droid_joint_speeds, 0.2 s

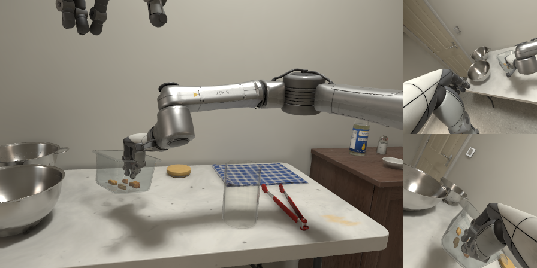R joints 85 46 -78 80 -142 64 -101, 826 -160 136, 36 -6 -93, 91 -20 36, 0, tips 16 37 134, 25 52 135, 6 52 135, -11 53 132. L joints 117 63 -65 98 -87 97 -118, 529 108 469, 0 0 -100, -100 0 0, 104, tips 9 10 133, 25 -112 135, 6 -113 135, -11 -113 131. Torso joints 578. Camera 265 336 414, 54 -81 -22, -83 -56 3

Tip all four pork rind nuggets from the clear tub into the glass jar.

[0.12, 0.35, 0.16, 0.28, 0.60, 0.09, -0.19, 1.00, 0.000, 0.000, 0.000, 0.000, 0.000, 0.000, 0.000, 0.000, 0.000, 0.000, 0.000, 0.000, 0.00, 0.00, 0.00, 0.00, 0.00, 0.00, 0.00, 0.00, 0.000, 0.000, 0.000, 0.000, 0.000, 0.000, 0.000, 0.000, 0.000, 0.000, 0.000, 0.000, 0.000]
